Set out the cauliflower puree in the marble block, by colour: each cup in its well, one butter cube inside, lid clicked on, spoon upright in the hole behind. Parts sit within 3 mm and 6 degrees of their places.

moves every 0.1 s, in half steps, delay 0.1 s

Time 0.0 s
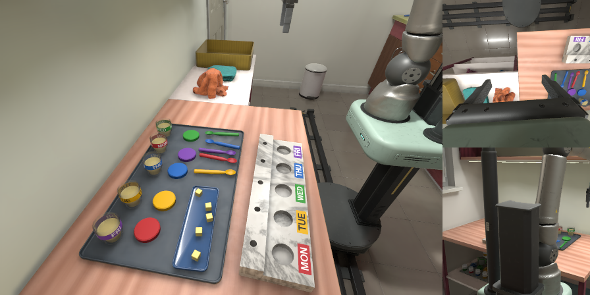C539 R556544474500600500487500401110e640473442

hold
B500503500
B500510500
B501520500
B502531500
B501540500
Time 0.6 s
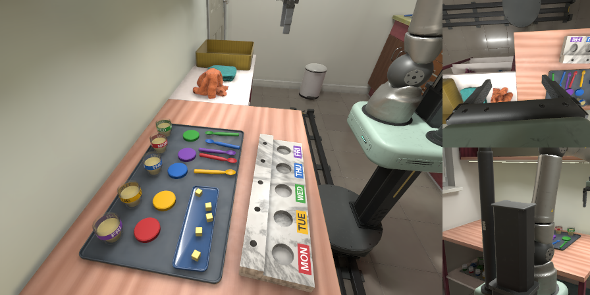C539 R555544468500600500487500401110e639473438

B501548500
B503554500
B503560500
B502563500
B502565500
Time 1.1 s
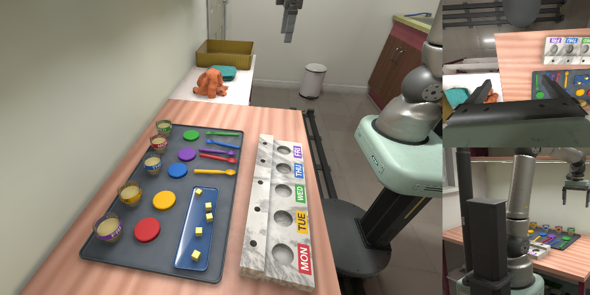C539 R550545439500600500487500401110e635473411

B503566499
B503565499
B502562500
B502558500
B502553500
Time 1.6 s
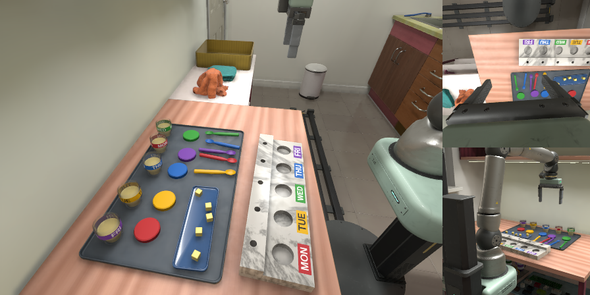C539 R544544404500600500487500401110e629473375

B502546500
B501537500
B501528500
B501519500
B500509500
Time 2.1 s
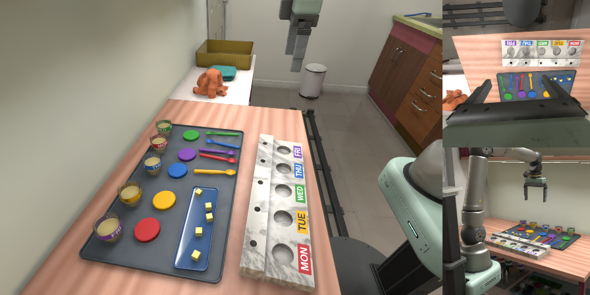C539 R540545382500600500487500401110e624473350

hold
hold
hold
hold
hold
R497518504500500500460
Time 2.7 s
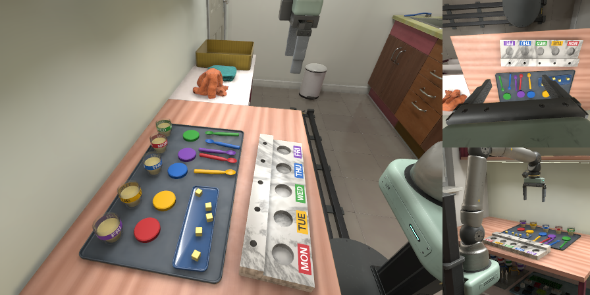C539 R541544382500600500487500401110e624473350

R493538508500500500460
R484560513501502502460
R478578518501504506486
R471588522503506510500
R461590525504506512500
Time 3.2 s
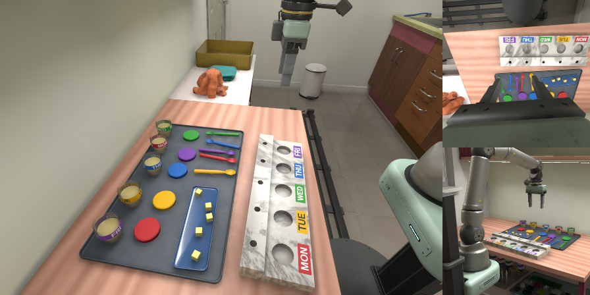C539 R537560385497600501485500401066e617475352

R450586526504508512500
R442580531504508512500
R433572531503508514500
R425564533503508514500
R416554533505508513500
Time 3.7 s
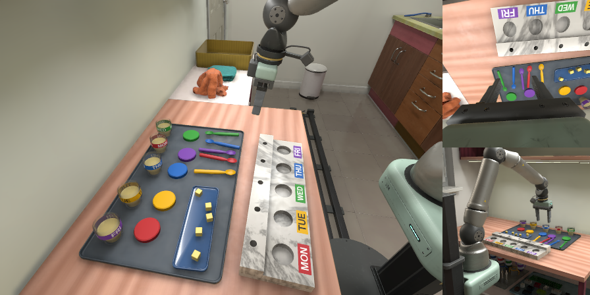C539 R523580392488599504479501402066e604480358

R411546533505508513500
R407536533505508513500
R402526533503508514500
R399516531503508514500
R397510532505508513500
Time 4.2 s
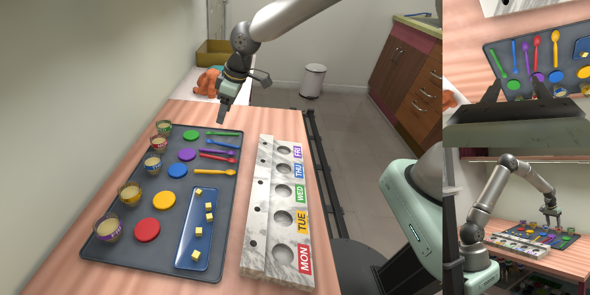C539 R498593401476597509471501404066e585492364

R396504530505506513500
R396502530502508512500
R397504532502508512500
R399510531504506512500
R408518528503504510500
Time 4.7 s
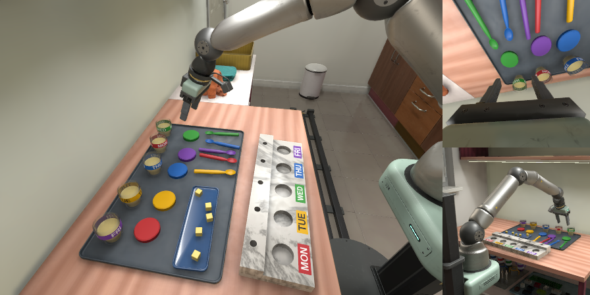C539 R470595410467593513464500407066e568509369

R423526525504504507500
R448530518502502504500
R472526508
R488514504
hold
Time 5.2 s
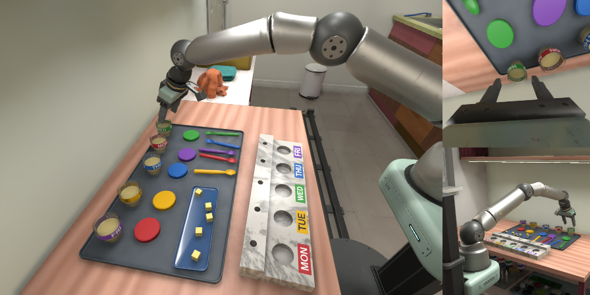C539 R453602415463592516461500408066e557530373

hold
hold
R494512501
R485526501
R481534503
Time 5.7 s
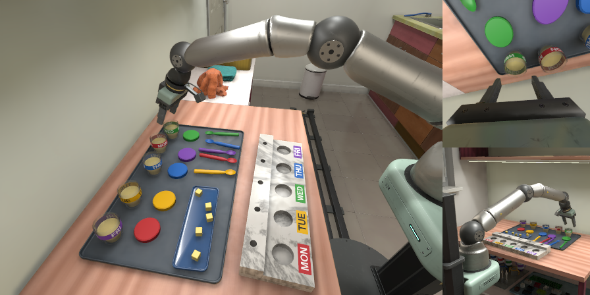C539 R452604415463592516461500408066e555535373

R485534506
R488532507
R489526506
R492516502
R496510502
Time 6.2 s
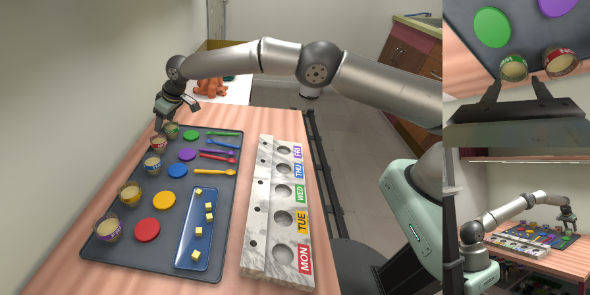C539 R448613417463592516461500408066e553545375

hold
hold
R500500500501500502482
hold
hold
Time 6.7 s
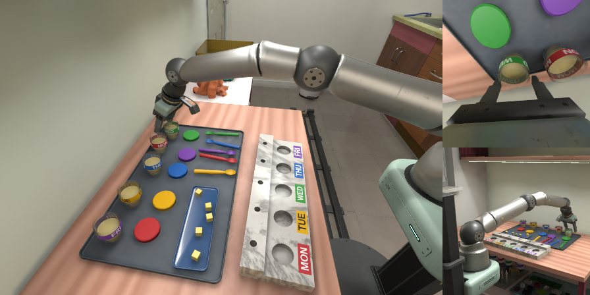C539 R447614417462591516461500408050e553544375

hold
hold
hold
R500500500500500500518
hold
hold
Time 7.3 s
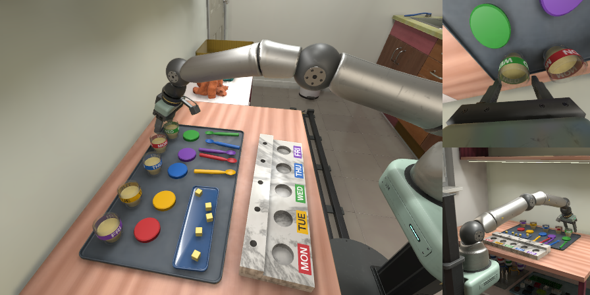C539 R447614417462591516461500408066e553544375

hold
R502500499
R507500496
R517500493
R525498491
R528498490
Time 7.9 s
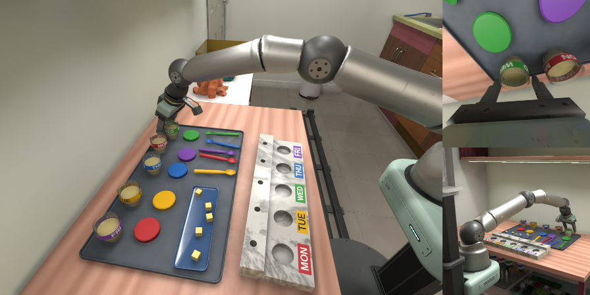C539 R450614416462591516461500408066e554540374

R524500490
R515500494
R505500497
R502500499
hold
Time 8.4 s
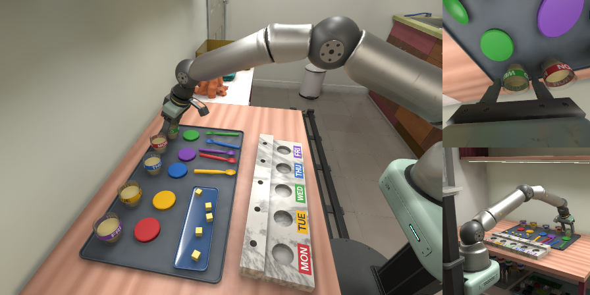C539 R454613414462591516461500408066e556531372

hold
hold
R500502500499500498482
hold
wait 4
R502482499
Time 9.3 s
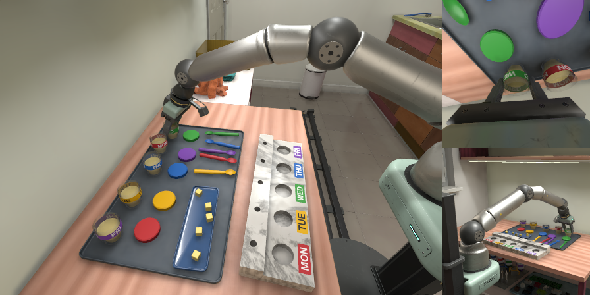C539 R455614414463591516461500408052e556532373

R506464495
R524454481
R545458465500498500500
R564464450500494500500
R577476441500492500500
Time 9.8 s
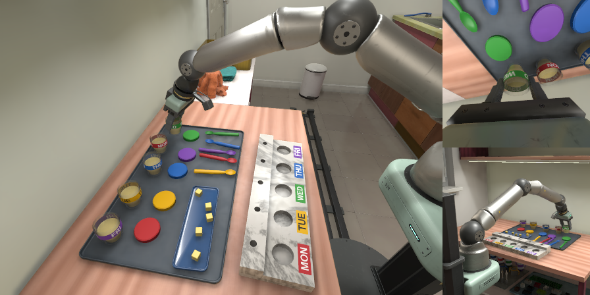C539 R460605410462591516462500408052e561520369

R582484437500490500500
R581488435499490498500
R584492436499490498500
R584492436500488500500
R584490436500488500500
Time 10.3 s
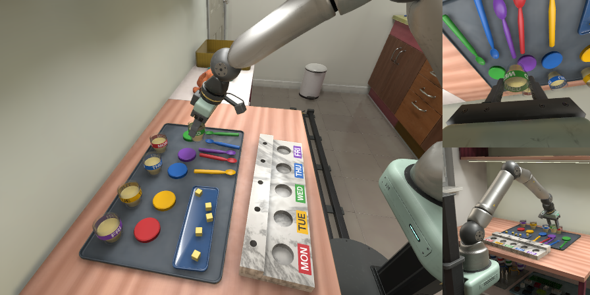C539 R484601391460591512472500404052e580494360

R584492436499490498500
R583492434499490498500
R581492435499488498500
R582492437499488498500
R584492436499490498500
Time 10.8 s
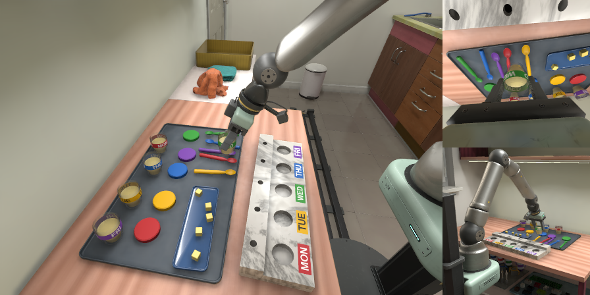C539 R505599375460591508481500402052e594484355

R583492434500490500500
R581494435500488500500
R582498437499488498500
R580504437499490498500
R569516446500494500500
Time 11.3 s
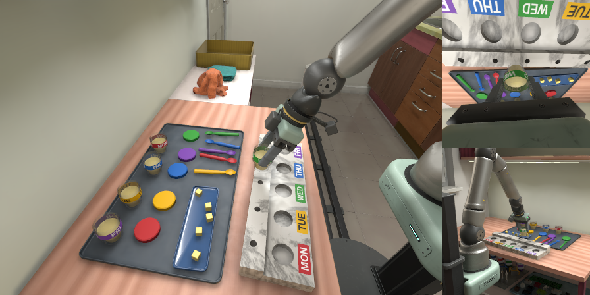C539 R528597357459591503492500400052e612476348

R555526458
R530532475
R512530489
R504518498
R501506502500498500500
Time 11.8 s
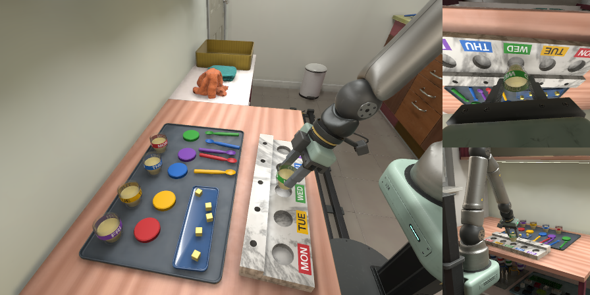C539 R540604347459591502495500400052e615475344

hold
hold
R499506498
R499514498
R500518500
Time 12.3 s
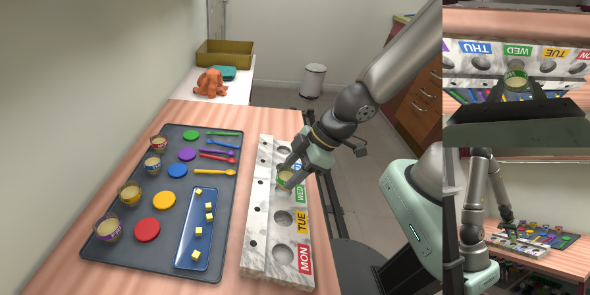C539 R541606347459591502496500400052e613476344

R503518501
R500516500
R500514500
R500510500
hold
